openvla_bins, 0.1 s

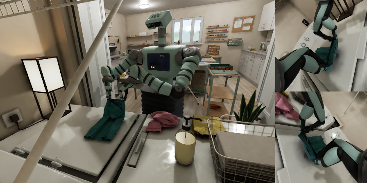R -186 50 889, 3 97 25, 11 24 -96, 0, tips 13 28 105, 18 39 104, 4 37 104. L -89 54 864, 1 97 26, 76 -17 62, 0, tips 12 -32 105, 18 -42 105, 4 -34 102. Base. Camera 470, -6 -93 -35

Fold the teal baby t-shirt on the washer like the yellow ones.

126 126 120 128 128 128 0 128 128 128 128 128 128 128 128 128 126 126 120 128 128 128 1 128 128 128 128 128 128 128 128 128 128 128 128
